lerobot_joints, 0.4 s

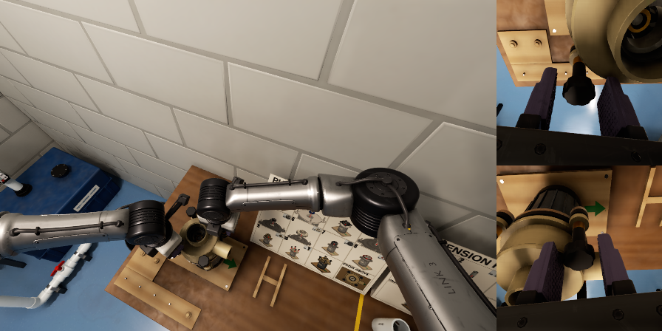R joints 73 7 -100 91 73 -79 105, 442 69 241, -1 0 -100, -30 -95 0, 37. L joints 78 49 -109 121 67 -71 -140, 393 207 241, 0 0 -100, -62 -79 0, 44. Torso joints 521. Base. Camera 230 -1 877, 54 -1 -84, -2 -100 0
{"right_j1.pos": 73.3, "right_j2.pos": 6.8, "right_j3.pos": -99.8, "right_j4.pos": 91.0, "right_j5.pos": 73.2, "right_j6.pos": -78.8, "right_j7.pos": 104.7, "right_grip.pos": 40, "left_j1.pos": 78.1, "left_j2.pos": 48.8, "left_j3.pos": -109.4, "left_j4.pos": 121.3, "left_j5.pos": 67.4, "left_j6.pos": -70.8, "left_j7.pos": -140.3, "left_grip.pos": 47, "t1.pos": 520.7, "forward.pos": 0.0, "left.pos": 0.0, "turn_left.pos": 0.0}

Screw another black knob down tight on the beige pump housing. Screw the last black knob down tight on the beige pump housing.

{"right_j1.pos": 76.8, "right_j2.pos": 6.0, "right_j3.pos": -104.0, "right_j4.pos": 90.9, "right_j5.pos": 76.5, "right_j6.pos": -75.1, "right_j7.pos": 55.7, "right_grip.pos": 40, "left_j1.pos": 72.8, "left_j2.pos": 49.9, "left_j3.pos": -102.3, "left_j4.pos": 121.4, "left_j5.pos": 66.7, "left_j6.pos": -75.1, "left_j7.pos": -92.0, "left_grip.pos": 39, "t1.pos": 519.2, "forward.pos": 0.0, "left.pos": 0.0, "turn_left.pos": 0.0}
